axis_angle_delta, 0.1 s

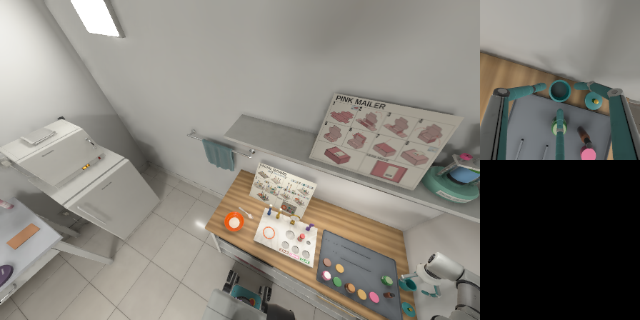R 469 -813 87, -2 -28 -96, -95 29 -7, 67, tips 0 -40 200, 35 20 199, -34 20 199. Base. Camera 54 14 1166, 62 25 -74, 36 -93 -1

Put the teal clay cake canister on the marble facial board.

position: 0.0 -0.8 -0.6; rotation: -0.39 -0.10 -0.92 2.2; gripper: 6.8; thumb: 0.0 0.0 0.0; index: 0.0 0.0 0.0; middle: 0.0 0.0 0.0
base: 0.0 0.0 0.0
